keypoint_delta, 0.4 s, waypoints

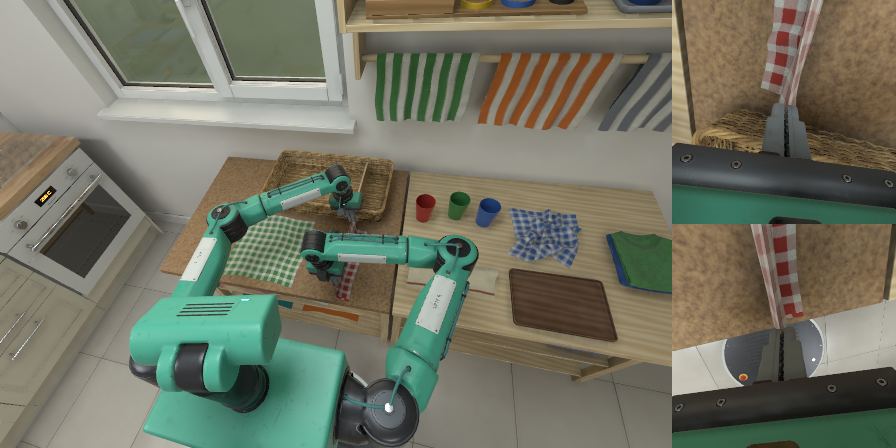R -109 930 451, 15 99 -3, 96 -16 -23, 2. L -43 930 702, 16 99 -4, -96 16 23, 2. Base. Camera 1038, -9 80 59, 99 11 0

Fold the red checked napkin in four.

R455533510515500497523494495 L454534511516499497524493495 B500500500
